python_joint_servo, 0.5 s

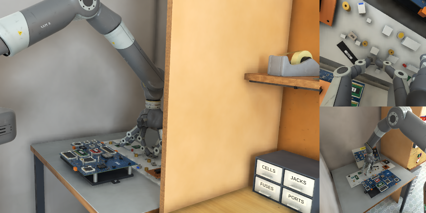R joints 21 54 -4 81 -9 52 -123, 648 -253 30, 0 0 -100, 12 99 0, 12, tips 0 -19 176, 30 124 157, 0 17 178, -30 125 157. Torso joints 779. Base. Camera -464 -777 437, 90 40 -18, 41 -91 4
arm.servo_j([0.359, 0.946, -0.072, 1.419, -0.158, 0.913, -2.150])
arm.gripper.move(0.012)
arm.move_thumb(0.000, -0.019, 0.176)
arm.move_index(0.030, 0.124, 0.157)
arm.move_middle(0.000, 0.017, 0.178)
arm.move_ring(-0.030, 0.125, 0.157)
torso.move(0.779)
base.move(0.000, 0.000, 0.000)

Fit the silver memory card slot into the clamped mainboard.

arm.servo_j([0.359, 0.947, -0.071, 1.417, -0.158, 0.914, -2.150])
arm.gripper.move(0.000)
arm.move_thumb(0.000, -0.011, 0.176)
arm.move_index(0.030, 0.125, 0.156)
arm.move_middle(0.000, 0.008, 0.178)
